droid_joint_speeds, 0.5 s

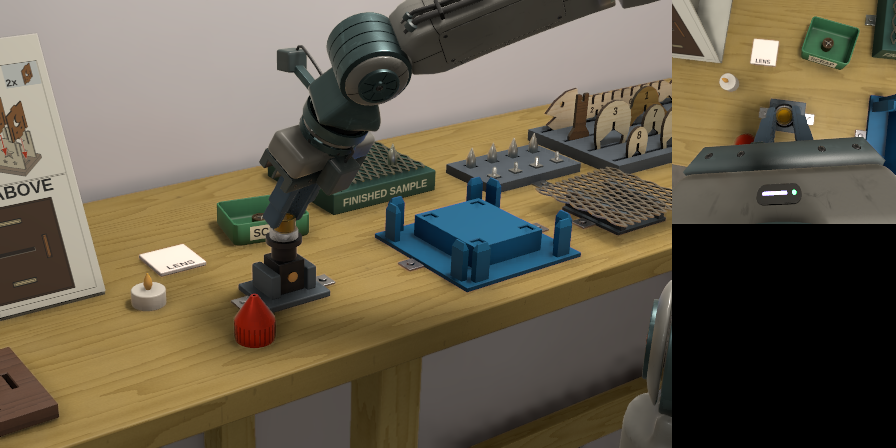R joints 51 44 89 122 -78 49 -116, 549 126 101, 50 14 -86, 24 -97 -1, 23. Torso joints 441. Camera -432 680 576, 78 -49 -40, -53 -85 1

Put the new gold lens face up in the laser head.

[-0.01, 0.00, -0.01, 0.00, -0.01, 0.00, 0.01, 0.68, 0.000]
